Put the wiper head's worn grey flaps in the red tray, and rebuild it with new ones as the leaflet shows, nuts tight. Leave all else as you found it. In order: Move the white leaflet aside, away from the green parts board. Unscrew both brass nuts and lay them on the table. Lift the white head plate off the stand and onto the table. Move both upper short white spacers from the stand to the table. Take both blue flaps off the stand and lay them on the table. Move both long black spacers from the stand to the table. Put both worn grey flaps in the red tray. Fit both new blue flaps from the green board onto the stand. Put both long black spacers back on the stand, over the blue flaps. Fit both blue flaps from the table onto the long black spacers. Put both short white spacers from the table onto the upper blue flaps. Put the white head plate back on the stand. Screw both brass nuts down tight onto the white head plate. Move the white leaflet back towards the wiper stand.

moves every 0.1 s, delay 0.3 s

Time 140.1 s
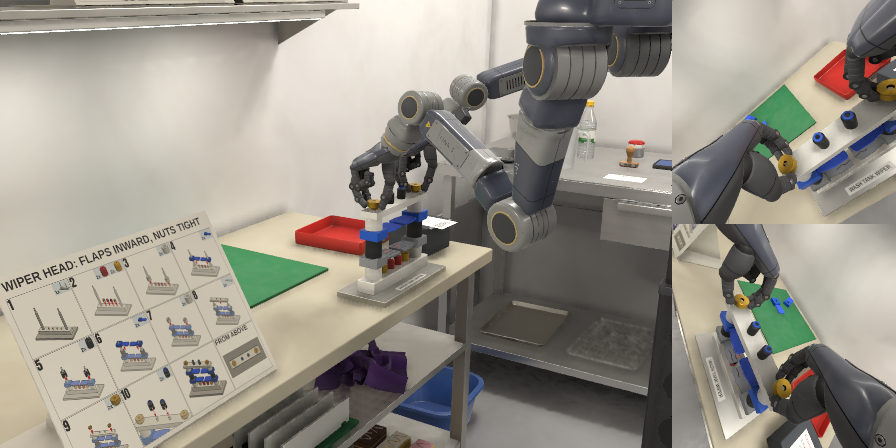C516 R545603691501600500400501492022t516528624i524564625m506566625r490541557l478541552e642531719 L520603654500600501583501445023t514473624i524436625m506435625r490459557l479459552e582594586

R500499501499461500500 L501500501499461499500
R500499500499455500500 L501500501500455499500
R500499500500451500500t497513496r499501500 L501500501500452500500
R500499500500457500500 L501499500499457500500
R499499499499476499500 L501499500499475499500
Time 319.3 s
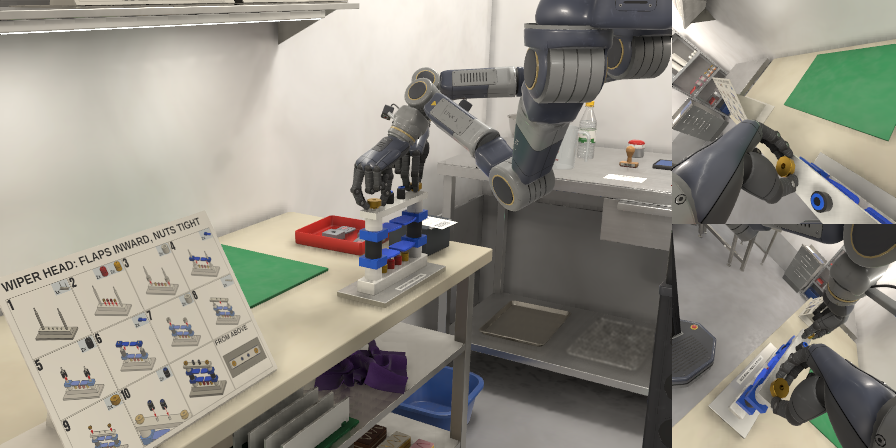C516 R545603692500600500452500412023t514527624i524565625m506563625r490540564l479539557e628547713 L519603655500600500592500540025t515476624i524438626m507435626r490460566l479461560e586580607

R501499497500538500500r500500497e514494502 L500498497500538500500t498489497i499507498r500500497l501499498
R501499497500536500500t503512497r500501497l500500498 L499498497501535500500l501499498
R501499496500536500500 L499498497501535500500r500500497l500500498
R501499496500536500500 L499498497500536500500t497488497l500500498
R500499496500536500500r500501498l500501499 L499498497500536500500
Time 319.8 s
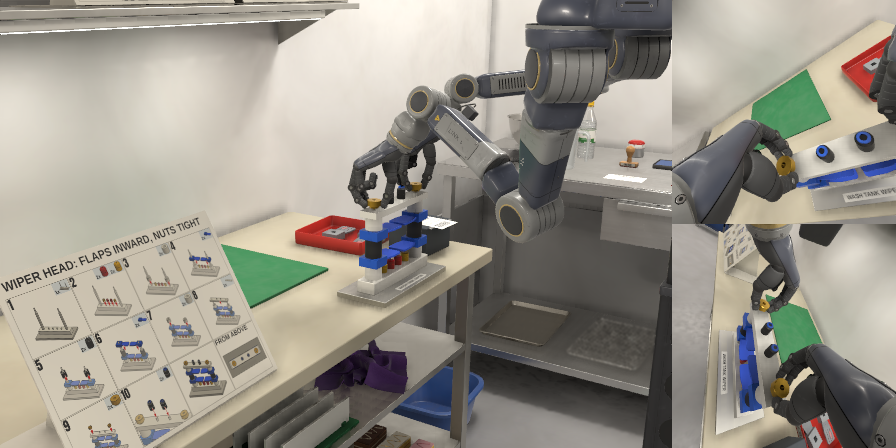C516 R545603692500600500403500475022t514527624i524565625m506563625r490540560l479540554e645544716 L520603655500600499592500460022t517474624i523438625m506436625r490460562l479460555e586591592

R500499496500542500500 L499499497501541500500r500499497l500499498
R500499496501549500500e467522490 L498499497501548499500
R499499496501553500500r499501499l500501499e455519487 L497498497500552499500
R499499496501553500500e450517483 L497498497500553500500
R499499497500553500500e449515479 L497498498501553500500t497488497r499499499l500499499
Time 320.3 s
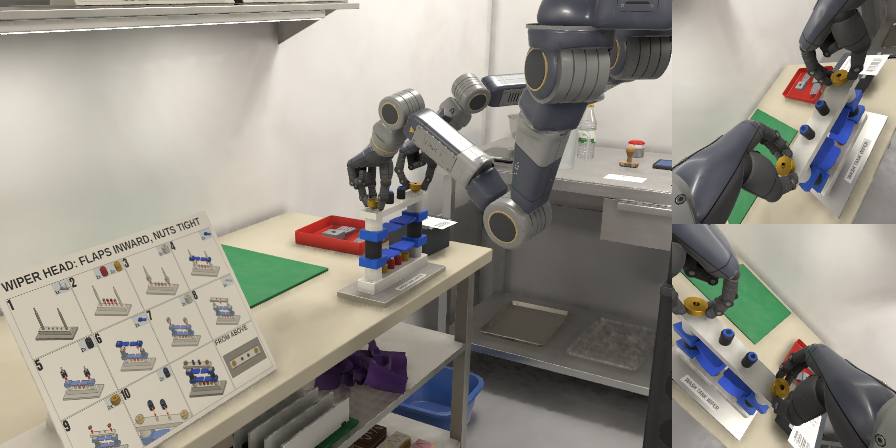C516 R545603692500600499412500547022t514527624i524565625m506564625r490541557l479541552e642549714 L521603655499600499540500408022t516474624i523438625m506436625r490460558l479460553e580593588

R498499497500553500500 L497498498501552499500
R498499497501552499500e454510473 L496498498500551499500
R499500497500549499500e456485483 L496498499500549499500t496488497r500498499
R499499497500536499500t505512497r500501499e467470495 L496498499500535499500
R498498498501516499500 L497498499501515500500
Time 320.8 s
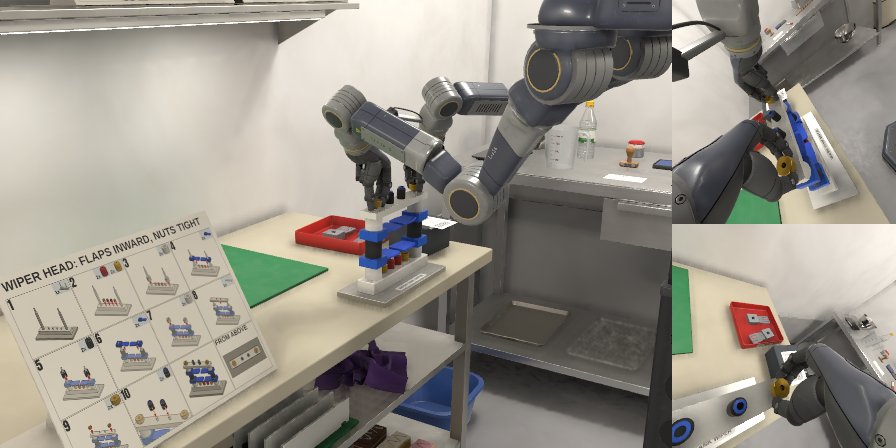C516 R545603692499600499492500600022t513527624i524565625m506564625r490542557l478542551e617559705 L521603654499600500444499417022t517474624i523438625m506436625r490458556l478458551e563584596

R499499498500504500500
R499499498 L498498500500500500500t495490497
L497498500
Rt504511497 Li499507498
R498499498500496500500t502505499i499497499m500497499e499494502 L497498500500496500500t497495499i500503499m500503499
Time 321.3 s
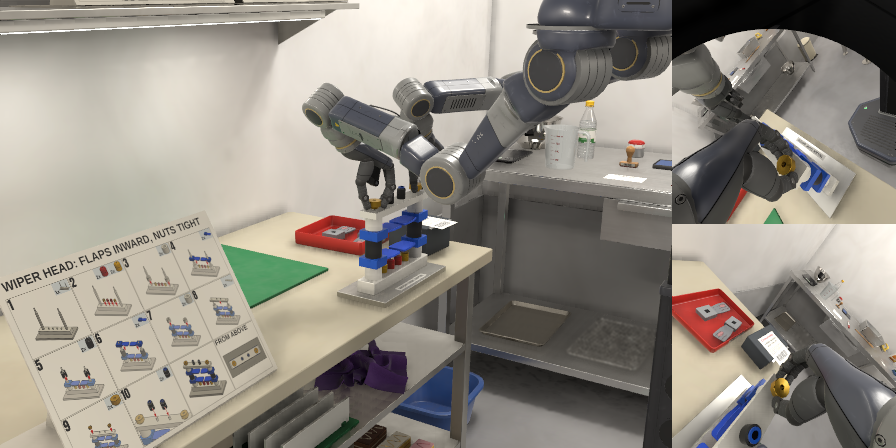C516 R545603692499600500534500594022t514528624i524565625m506564625r490543556l478542551e605552701 L521603654500600500415500447022t517473624i524437625m506436625r490457556l478458551e553576600

R498499498500491500500t500499500i500501500m500501500e501490505 L497498500500491500500t501500500i500499500m500500499
R498499498500478500500t500498500i500501500m500502500 L497498500500478500500t500502500i500498500m500499500
R498499498500461500500t500497500i500502500m500503500e524487519 L498498500500460500500t500503500i499498500m500498500e526520494
R500499498500450500500t500497500i500502500 L500499499499450500500t500504500i499498500m500497500
R502498498500447500500t500498500e542482524 L502499498499447500500t500502500
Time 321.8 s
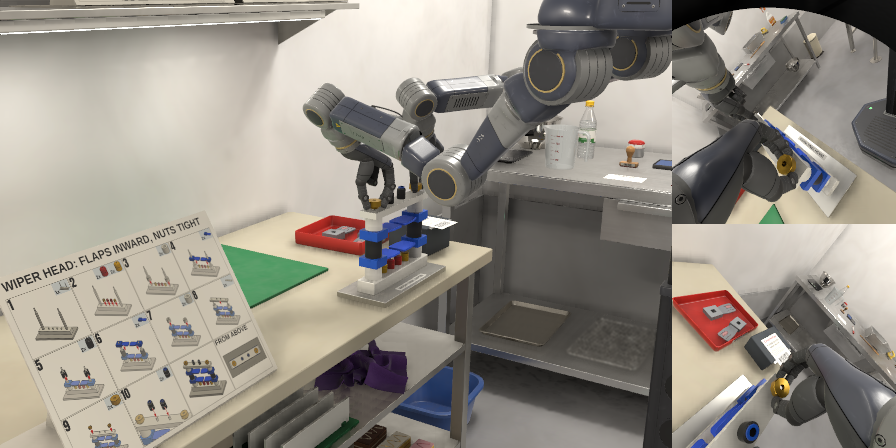C516 R545603691499600500524500597025t514527624i523567625m506565625r490543556l478542551e605550702 L520603654500600501421500439024t517474624i524435626m506434625r490457556l478458551e553577599

R503498498501447500500 L502499497500447500500
R502499498501447500500e547483517 L501499498500448500500t500499500i500498500m500498500r500501501l500500501
R501499499500449500500 L501499499500450500500t499500500r500502503l500502504
R501500499499452500500e537478509 L500500499500452501500i500498500r500502506l500501503
R500500499499457500500 L500500499500456501500r500500505l501502505
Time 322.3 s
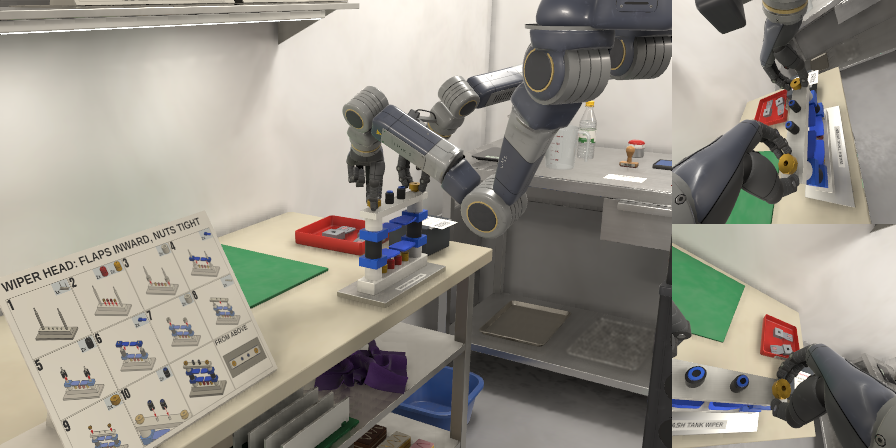C516 R545602691500600500435500576030t514524624i523569625m506568625r490543556l478542551e625542714 L520603654500600500504500400030t517477624i523432626m506431625r490457556l478458551e571589593

R500499499500464501500 L500500499500464500500t499500500r500500503l500500503
R500498499500469501500 L501500499500470500500r500500502l500500503
R500499500500472500500 L501499499500471500500r500500502l500500502e510496508
R499499500500472500500 L501499499500471500500r500500502
R499499500500471500500 L501500499500471500500r500500502
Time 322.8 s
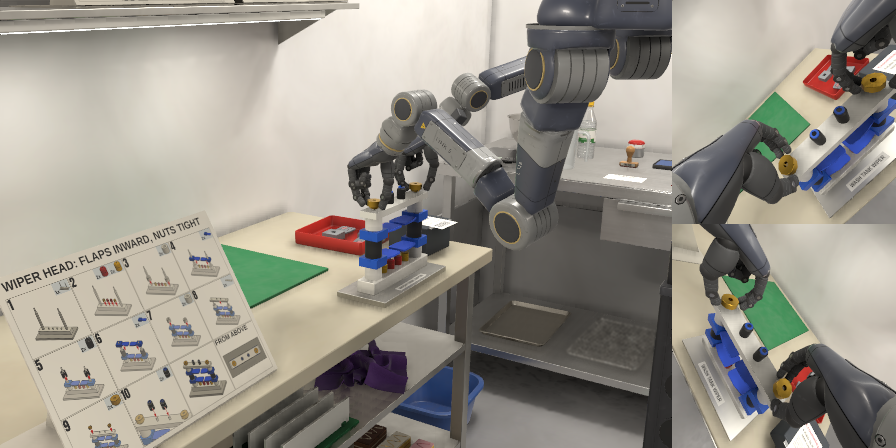C516 R545603691500600501400500505030t514524624i523569625m506568625r490543556l478542551e641531718 L520603654500600500575500434032t516477624i523430626m506430625r490459562l478460557e583593588

R500499499500471501500m500502500r500499504l500500502e501540496 L501500499500471500500l501500501
R501499497500469501500t501500500i500501500l500499503e498548493 L500499499500470500500r500501501
R501499498500461500500m500502500r500499503e482538491 L500500499500463500500r500501501
R500500498500453499500r500497504l501497503 L500500498500454500500r500501501l500501501
R500500498501449500500r500498504l501498503 L500500498500449500500
